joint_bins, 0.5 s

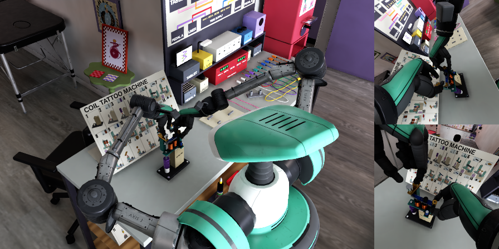R joints -14 132 15 128 87 -17 76, 466 -150 1060, 2 44 -90, 100 4 3, 3, tips 18 34 125, 20 59 126, 7 45 63, -10 43 56, -22 42 51. L joints 101 27 -77 95 98 -66 -1, 464 -73 1135, 1 -4 -100, -32 95 -4, 11, tips 15 -28 124, 15 -65 126, 7 -44 74, -10 -40 66, -21 -39 59. Torso joints 278. Base. Camera -223 566 1950, 51 -56 -65, -74 -67 0

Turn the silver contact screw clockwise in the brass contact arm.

128 127 128 128 129 128 127 0 128 128 128 128 127 127 128 128 128 128 128 128 128 128 128 128 127 128 127 128 128 128 29 128 128 128 128 128 128 128 128 128 128 128 128 128 128 128 128 128 128 128
